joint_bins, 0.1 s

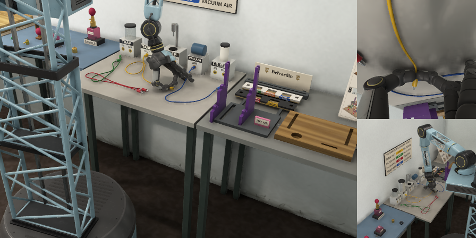R joints 31 71 -4 120 46 -25 -44, 393 -349 6, -10 -36 -93, 85 -52 11, 0, tips 0 -12 157, 30 115 165, 0 8 160, -30 108 170. Torso joints 728. Camera -1152 -865 830, 82 25 -52, 31 -95 3

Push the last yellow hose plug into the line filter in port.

128 126 127 130 128 129 128 0 128 128 128 128 128 128 128 128 128 128 126 128 128
